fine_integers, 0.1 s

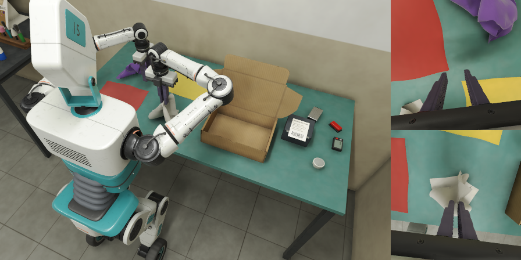R 396 -96 142, 0 0 -100, 1 -100 0, 9. L 569 101 87, 0 0 -100, 100 1 0, 39. Base. Camera -360 -579 1018, 58 25 -77, 40 -91 1
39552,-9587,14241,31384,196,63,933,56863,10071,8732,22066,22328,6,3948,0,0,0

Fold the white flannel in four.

37687,-9628,13364,31390,207,1,512,56881,10052,8735,22065,22328,15,3948,-7,1,1
